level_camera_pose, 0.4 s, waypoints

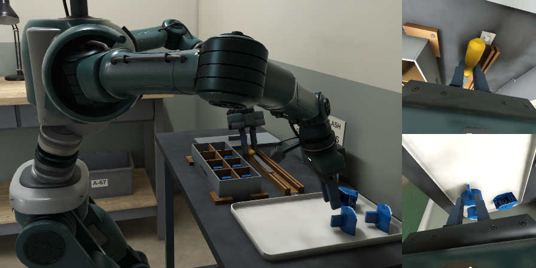R 280 372 732, 32 95 4, -12 0 99, 24. L 162 418 1163, 15 93 -35, 97 -6 25, 18. Base. Camera 451, 0 30 95, 100 -1 0
R570593433532595504488500599024 L541605541515593465597494525018 B500500500

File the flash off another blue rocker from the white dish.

R570595433532595504488500599021 L541606541515593466597494525000
